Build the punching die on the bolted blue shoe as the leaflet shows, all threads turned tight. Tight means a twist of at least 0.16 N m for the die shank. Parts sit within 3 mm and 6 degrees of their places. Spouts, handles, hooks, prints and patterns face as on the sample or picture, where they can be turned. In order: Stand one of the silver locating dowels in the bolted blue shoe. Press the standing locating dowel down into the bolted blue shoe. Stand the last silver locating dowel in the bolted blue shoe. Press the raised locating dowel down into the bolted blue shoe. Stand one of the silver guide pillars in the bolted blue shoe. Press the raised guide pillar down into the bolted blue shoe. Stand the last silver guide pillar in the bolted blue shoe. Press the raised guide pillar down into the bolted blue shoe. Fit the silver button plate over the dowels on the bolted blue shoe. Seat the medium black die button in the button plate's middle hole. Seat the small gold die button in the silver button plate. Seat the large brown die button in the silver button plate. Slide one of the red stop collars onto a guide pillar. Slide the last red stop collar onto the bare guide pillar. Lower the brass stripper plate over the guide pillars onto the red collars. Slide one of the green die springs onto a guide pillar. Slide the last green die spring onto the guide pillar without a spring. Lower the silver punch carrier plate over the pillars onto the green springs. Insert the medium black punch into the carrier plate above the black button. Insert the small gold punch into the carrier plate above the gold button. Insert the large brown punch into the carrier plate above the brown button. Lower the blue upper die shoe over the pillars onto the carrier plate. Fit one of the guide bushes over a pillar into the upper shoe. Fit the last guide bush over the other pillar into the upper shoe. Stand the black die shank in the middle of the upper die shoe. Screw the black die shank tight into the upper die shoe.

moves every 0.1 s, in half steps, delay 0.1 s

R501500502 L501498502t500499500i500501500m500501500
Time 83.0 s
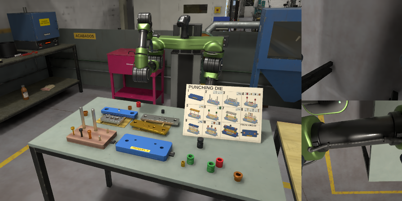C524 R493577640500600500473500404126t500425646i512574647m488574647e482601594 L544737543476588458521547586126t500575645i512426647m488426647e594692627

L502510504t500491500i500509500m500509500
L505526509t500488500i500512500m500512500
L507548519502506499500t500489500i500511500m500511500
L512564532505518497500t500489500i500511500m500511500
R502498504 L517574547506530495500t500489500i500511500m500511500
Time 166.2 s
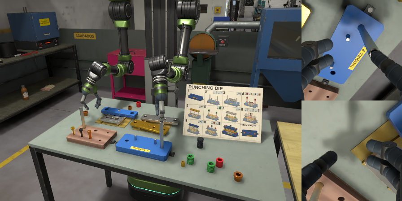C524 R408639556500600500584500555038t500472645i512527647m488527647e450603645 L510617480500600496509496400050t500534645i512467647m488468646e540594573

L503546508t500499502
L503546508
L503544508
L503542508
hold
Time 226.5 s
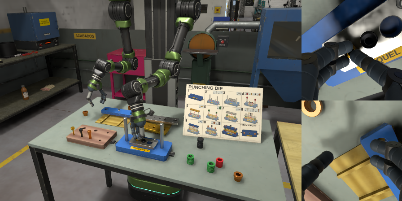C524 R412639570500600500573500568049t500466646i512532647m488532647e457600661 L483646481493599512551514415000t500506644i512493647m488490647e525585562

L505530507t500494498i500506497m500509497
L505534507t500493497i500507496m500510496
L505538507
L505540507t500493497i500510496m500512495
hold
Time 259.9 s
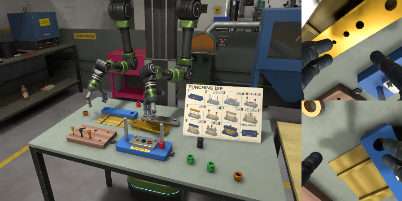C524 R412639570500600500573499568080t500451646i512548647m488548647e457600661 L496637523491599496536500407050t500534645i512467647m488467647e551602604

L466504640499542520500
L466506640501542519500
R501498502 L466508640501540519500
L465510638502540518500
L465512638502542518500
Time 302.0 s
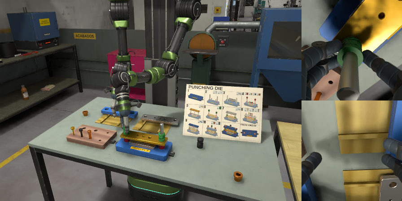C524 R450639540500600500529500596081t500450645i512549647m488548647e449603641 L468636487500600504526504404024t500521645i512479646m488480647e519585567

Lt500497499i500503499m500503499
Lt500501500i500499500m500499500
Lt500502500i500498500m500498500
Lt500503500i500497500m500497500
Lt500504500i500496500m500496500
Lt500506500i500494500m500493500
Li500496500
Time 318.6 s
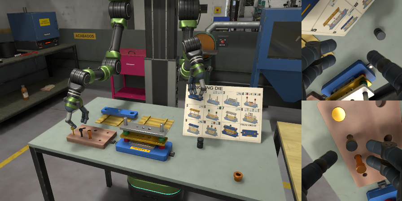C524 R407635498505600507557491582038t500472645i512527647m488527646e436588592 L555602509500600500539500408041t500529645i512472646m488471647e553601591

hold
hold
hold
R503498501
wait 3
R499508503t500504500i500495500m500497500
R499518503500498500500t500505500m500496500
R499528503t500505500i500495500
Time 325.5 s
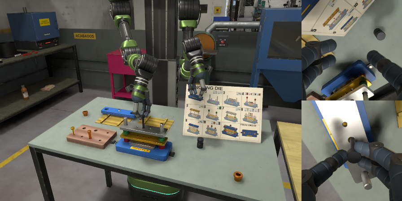C524 R489615478504600508557491582009t500487646i512512646m488514646e471567571 L555602509500600500539500408041t500529645i512472646m488471647e553601591

R498506507t500511495i500492497m500492497
Ri500491497
hold
hold
hold
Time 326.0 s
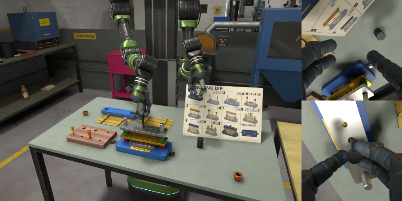C524 R489615478504600508557491582008t500488645i512512646m488514646e471567571 L555602509500600500539500408041t500529645i512472646m488471647e553601591

R498498505
R499492503498500501500
R499490503496500501500
R499490503492500503500
R498492505492500503500
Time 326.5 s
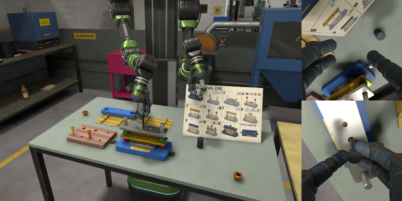C524 R489615478503600507557493582009t500488645i512512647m488515646e471568571 L555602508500600500539500408041t500529645i512472646m488471647e553601591

R498498505492500501500t500509497i500492497m500493498
R499504504t500507498i500493498m500494498
R499512503
R499516503498502501500
R497516503
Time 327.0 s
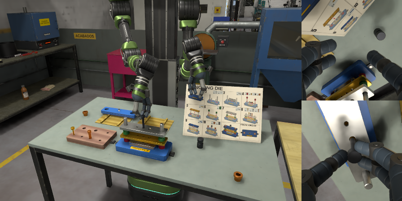C524 R489615479502600503557496582009t500487645i512512647m488515646e471570573 L555602509500600500539500408041t500529645i512472646m488471647e553601591

R498512505t500508497
R498506505t500509496i500492497m500493498
Rt500511496m500492498
Rt500511495i500491496m500492497
hold
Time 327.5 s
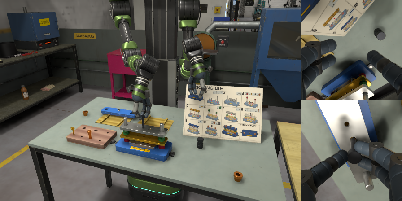C524 R489616478502600502558497581009t500488645i512512647m488515646e471570573 L555602509500600500539500408041t500529645i512472646m488471647e553601591

Ri500491497
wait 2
Rt500505498i500495498m500496498
Rt500499500i500499500m500499500
Rt500499500i500501500m500501500
Rt500498500i500503500m500503500
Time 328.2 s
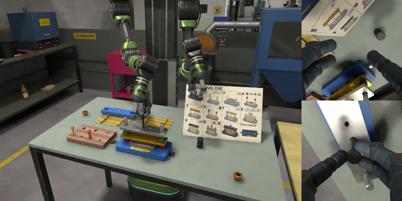C524 R489616478502600502558497581011t500486645i512512647m488515645e471570573 L555602509500600500539500408041t500529645i512472646m488471647e553601591

Rt500497500i500504500m500504500
hold
hold
Rt500498500i500502500m500500501
R499498504t500498500i500502500m500499501
hold
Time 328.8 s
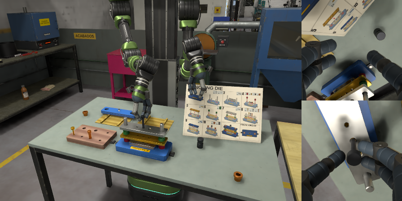C524 R489617479502600502558497581019t500482645i512517647m488519646e471571574 L555602509500600500539500408041t500529645i512472646m488471647e553601591

R499494503502498499500
R499488503505498496500t500499500
R498480501511498494500
R498476501512500491500
R498478501510500492500
hold
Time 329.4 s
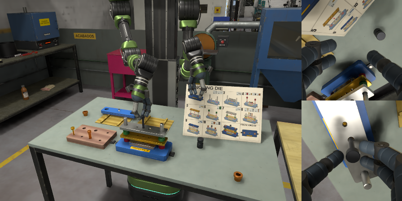C524 R489615479505600507557492582020t500481645i512518647m488518646e471568571 L555602509500600500539500408041t500529645i512472646m488471647e553601591

hold
hold
hold
R501498502502500499500t500503500i500496500m500496500
R500498500t500504500i500495500m500495500
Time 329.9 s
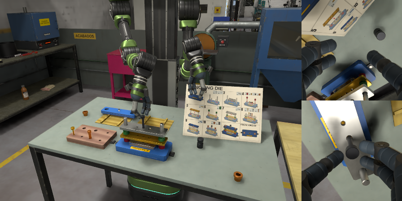C524 R489613479507599510557488581020t500481645i512518647m488518646e470567570 L555602509500600500539500408041t500529645i512472646m488471647e553601591

Rt500504500i500495500m500495500
Rt500504500i500495500m500495500
Rt500504500i500495500m500495500
Rt500504500i500495500m500495500
R497502503t500504500i500495500m500495500
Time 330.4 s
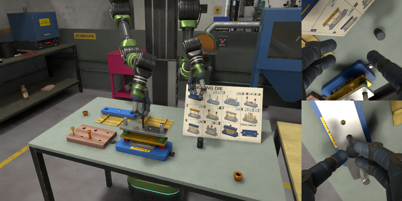C524 R489613478507599510557487581007t500487645i512511647m488510647e471566569 L555602509500600500539500408041t500529645i512472646m488471647e553601591

R497506503t500504500i500499500m500495500
R497512503t500502499i500497499m500498499
R498518505t500507497i500493497m500494497
R498524505t500510495i500491496m500492496
R498530507t500508497i500492497m500493497
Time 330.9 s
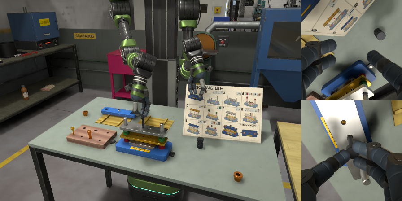C524 R489614478507599510557488581003t500489645i512509647m488509647e470566569 L555602509500600500539500408041t500529645i512472646m488471647e553601591

R498534507t500503499i500495498m500496498
R498536507
R498542507
R496546508
R496550508
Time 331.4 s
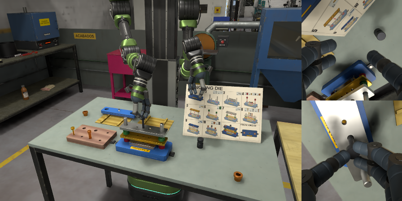C524 R489616478507599509557488582003t500489644i512510647m488509646e470566569 L555602509500600500539500408041t500529645i512472646m488471647e553601591

R497548510
R497542510
hold
R498532511
hold
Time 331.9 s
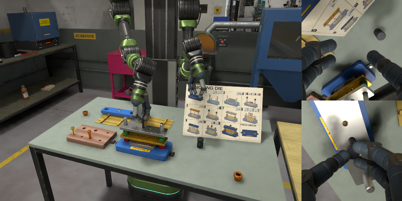C524 R489618478507599509557488582004t500489644i512510646m488509646e470566569 L555602509500600500539500408041t500529645i512472646m488471647e553601591

hold
R498534511
R498538511
R498544513
R498544513
R498546513
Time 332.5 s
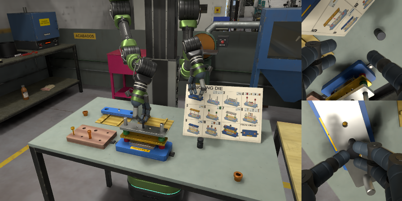C524 R489620478507599509557488581004t500489644i512510646m488509646e470566569 L555602509500600500539500408041t500529645i512472646m488471647e553601591

R498544513
R499546515
R499544515
R498540513
hold
